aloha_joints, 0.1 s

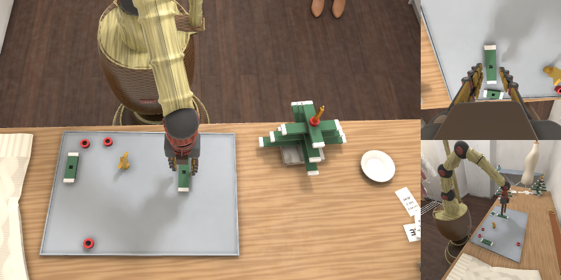R joints -16 10 28 94 -1 47 18, 560 146 69, 0 -1 -100, -3 -100 1, 43. Torso joints 148. Base. Camera 954 174 1080, -43 5 -90, 3 100 4
[-0.273, 0.180, 0.494, 1.639, -0.011, 0.823, 0.313, 0.33, 0.148, 0.000, 0.000, 0.000]

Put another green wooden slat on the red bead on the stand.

[-0.272, 0.197, 0.515, 1.644, -0.011, 0.774, 0.321, 0.33, 0.148, 0.000, 0.000, 0.000]
